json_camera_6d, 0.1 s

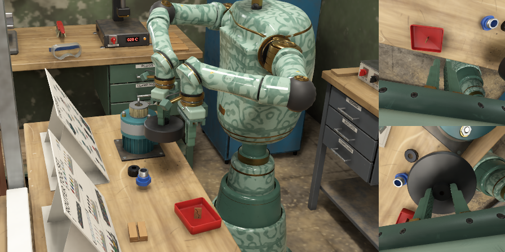R -85 -23 1818, -4 89 45, 39 -40 83, 33. L 2 42 1572, -3 89 45, -32 -43 84, 10. Base. Camera 979, 4 -89 -45
{"right": {"position": [-0.085, -0.023, 1.818], "rotation": [-0.921, -0.204, 0.331, 0.387, -0.398, 0.832], "gripper": 0.033}, "left": {"position": [0.002, 0.042, 1.572], "rotation": [-0.948, 0.115, -0.298, -0.318, -0.432, 0.844], "gripper": 0.010}, "base": [0.000, 0.000, 0.000]}

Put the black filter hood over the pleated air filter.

{"right": {"position": [-0.097, -0.075, 1.814], "rotation": [-0.936, -0.188, 0.299, 0.351, -0.405, 0.844], "gripper": 0.023}, "left": {"position": [0.002, 0.042, 1.572], "rotation": [-0.948, 0.115, -0.298, -0.318, -0.432, 0.844], "gripper": 0.010}, "base": [0.000, 0.000, 0.000]}
